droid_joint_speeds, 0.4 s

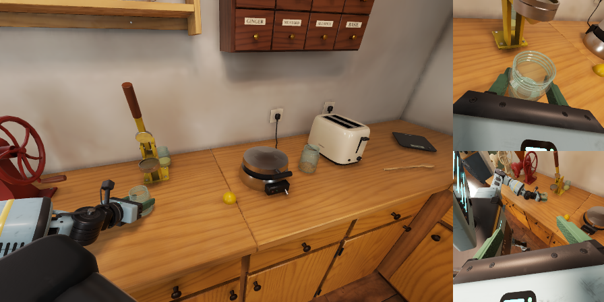R joints 115 33 -39 95 -49 90 -9, 312 -87 1482, -11 82 -56, 99 14 1, 110. L joints 94 100 -121 122 -19 -36 -72, 403 528 970, 87 19 -45, 21 -98 0, 65. Torso joints 505. Camera 111 41 1454, 77 39 -51, 46 -89 0

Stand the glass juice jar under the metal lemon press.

[0.00, 0.00, 0.00, 0.00, 0.00, 0.00, 0.00, 0.00, -0.01, -0.33, 0.12, -0.43, 0.16, 0.14, 0.04, 0.50, 0.000]
